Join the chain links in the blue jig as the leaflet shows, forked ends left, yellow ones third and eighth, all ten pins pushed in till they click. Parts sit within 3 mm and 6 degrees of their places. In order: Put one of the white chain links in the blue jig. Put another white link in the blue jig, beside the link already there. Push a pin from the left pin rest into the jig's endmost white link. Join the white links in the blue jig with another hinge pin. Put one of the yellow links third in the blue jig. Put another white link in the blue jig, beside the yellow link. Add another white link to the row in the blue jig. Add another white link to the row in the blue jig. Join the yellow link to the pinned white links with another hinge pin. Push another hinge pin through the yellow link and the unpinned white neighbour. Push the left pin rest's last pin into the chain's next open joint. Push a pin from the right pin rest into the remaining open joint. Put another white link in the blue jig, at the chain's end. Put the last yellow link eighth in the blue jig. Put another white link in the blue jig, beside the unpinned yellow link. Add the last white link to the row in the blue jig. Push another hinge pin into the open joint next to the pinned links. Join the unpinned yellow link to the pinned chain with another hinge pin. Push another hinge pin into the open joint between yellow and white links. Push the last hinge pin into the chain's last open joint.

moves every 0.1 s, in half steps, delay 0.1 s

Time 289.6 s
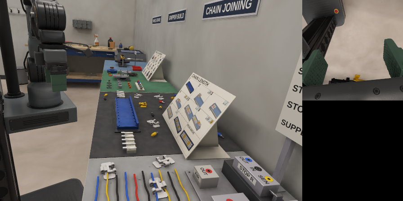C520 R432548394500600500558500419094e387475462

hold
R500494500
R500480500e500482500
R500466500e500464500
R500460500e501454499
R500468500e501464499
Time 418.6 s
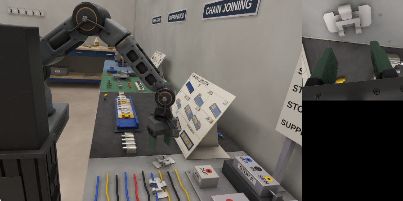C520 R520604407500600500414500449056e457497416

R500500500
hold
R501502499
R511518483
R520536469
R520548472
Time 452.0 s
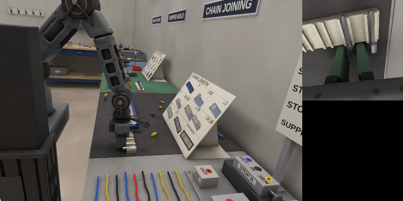C520 R481612420500600500520500402011e446485422

hold
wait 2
R496476499
R490454504
R476452533
R462466567
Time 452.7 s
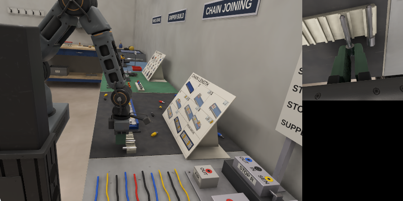C520 R479606421500600500520500402010e439480423

R456482592
R452494602
R451500606
R452500608
R449502608
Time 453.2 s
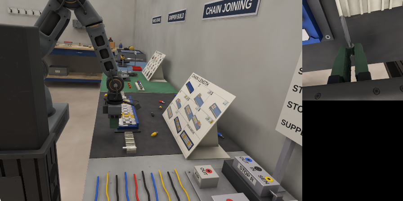C520 R468603446500600499520500402010e431476437

R451504606
R459510595
R469518579
R483524557
R497526537
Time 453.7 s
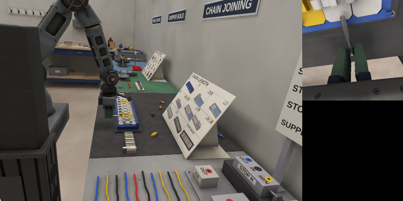C520 R457605470500600500520500402010e429479451

R509516520
R511506508
R514500503
R516500501
R511500503
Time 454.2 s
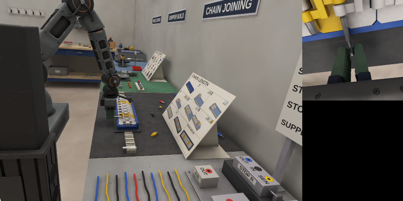C520 R460608474500600500520500402010e431481453

hold
hold
hold
R511500503
R523500506
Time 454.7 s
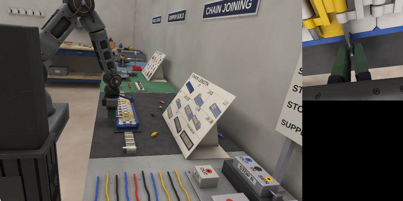C520 R462608475500600500520500402010e432481453

R530500507499502499500
R534500508
R533500507
R533498507
R525500506
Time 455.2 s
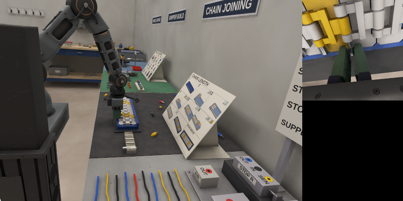C520 R468608476500600499520499402010e435484453

R516500504
R503500500
R494500500
R493500499
hold
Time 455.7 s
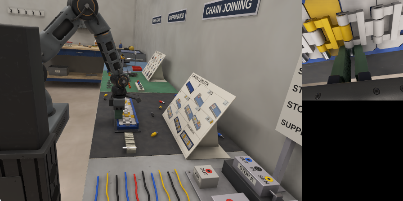C520 R469608476501600500520500402010e435483453

hold
R500500500
R504500501501500501512
hold
hold
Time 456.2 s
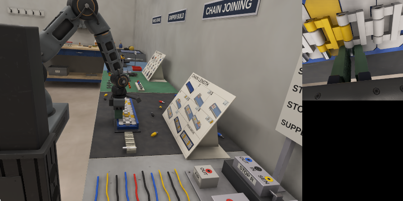C520 R469608476500600500520500402010e435484453

hold
hold
hold
R499496499
R490480496
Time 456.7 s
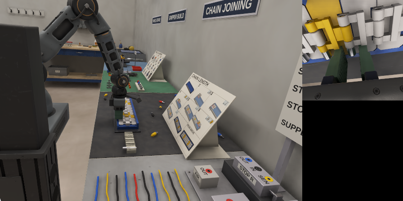C520 R469608476500600500520500402022e435483453

R484464484
R493468451
R510482414
R520492392
R523496390
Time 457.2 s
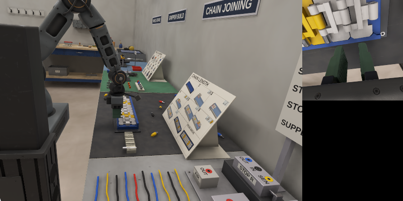C520 R469602460500600501520501402022e432477442

R521500388
R523502387497498500500
R524506388
R524508388
R523510390
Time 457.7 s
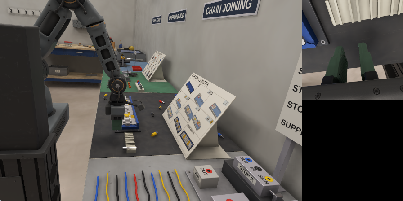C520 R475603431500600501520501402022e435477428

R520510398
R515510417
R513508439
R507504467
hold
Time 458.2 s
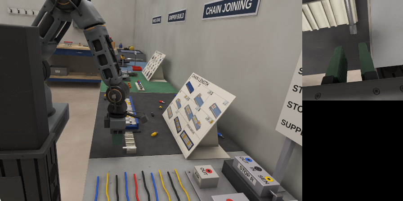C520 R478605412500600500520500402022e439479418

hold
hold
R514514503
R524528504
R523534503
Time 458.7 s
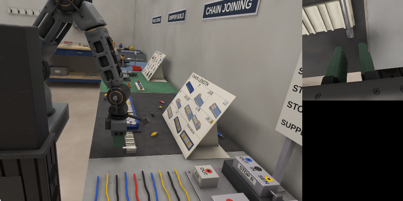C520 R481608412500600500520500402022e442482418

R514534503500500500478
R504522501
R503508500
hold
hold
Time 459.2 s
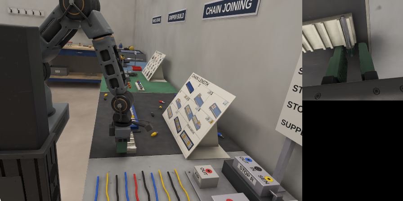C520 R483612412500600500520500402013e446486417

hold
hold
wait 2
R493472501
R486448508
R470452544
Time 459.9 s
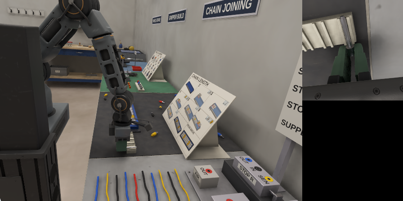C520 R482608413500600500520500402010e442482418

R456470581
R449488605
R445496615
R444500619
R445502620
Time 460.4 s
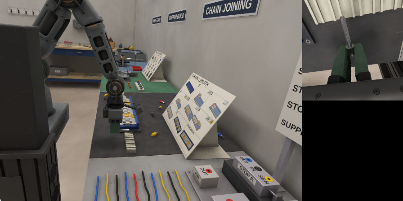C520 R470603436500600499520499402010e432476433

R446506613
R452512605
R470524581
R487530555
R503522528
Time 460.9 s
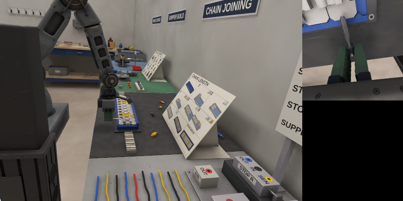C520 R459607463500600499520499402010e431478447

R513510513
R517502506
R517500503
R511500503
hold
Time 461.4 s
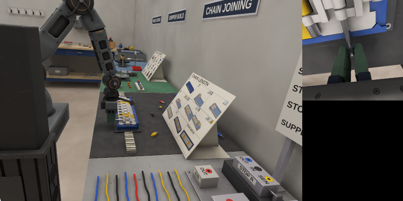C520 R462608465500600500520500402010e433480448

hold
hold
R511500503
R524500507
R533500507
R535498507
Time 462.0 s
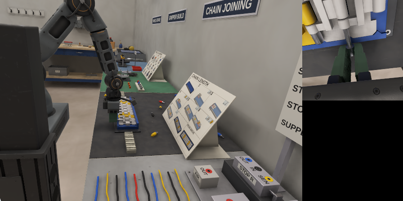C520 R466608466500600500520500402010e435481448

R534500508
R533500507501502499500
R525500506
R516500504
R504500501
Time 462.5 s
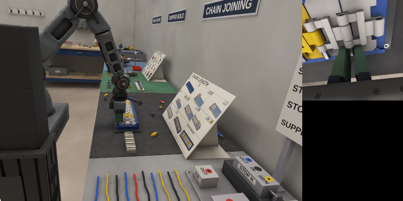C520 R471608467499600500520500402010e437483448

R496500499
R494500500
hold
hold
hold
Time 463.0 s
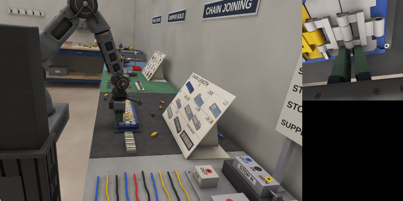C520 R471608467500600500520500402010e437483448

R501500499
R504500501500500500512
hold
hold
R503498500
hold
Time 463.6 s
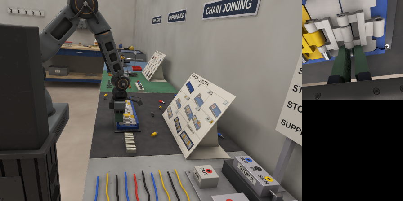C520 R471608467500600500520500402018e437483448

hold
R497498500
R490480499
R480456494500500500540
R475426494500500500540
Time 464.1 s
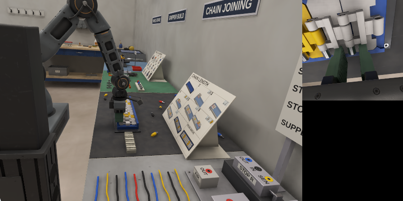C520 R470605467500600500520500402027e433479446

R473406493500500500540
R475396494500500500540
R476400496
R482420496
R487442496
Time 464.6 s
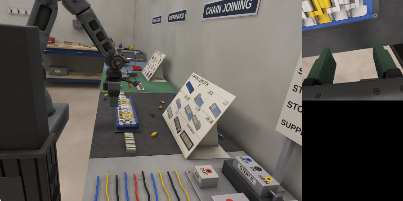C520 R464581465501600501520500402072e412468435

R493470499
hold
R501500501
hold
hold
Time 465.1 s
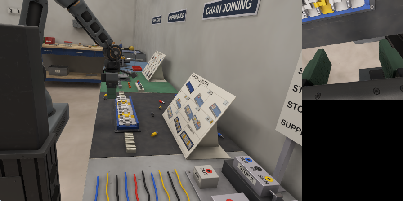C520 R462575465500600500520500402080e409467433

hold
hold
hold
hold
hold
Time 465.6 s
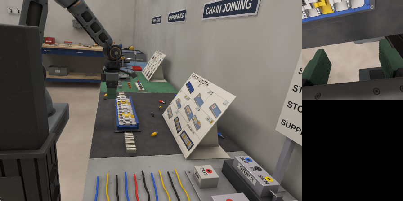C520 R462575465500600500520500402080e409467433

hold
hold
hold
hold
hold
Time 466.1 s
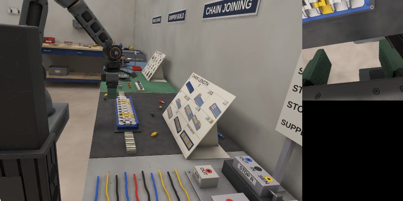C520 R462575465500600500520500402080e409467433

done
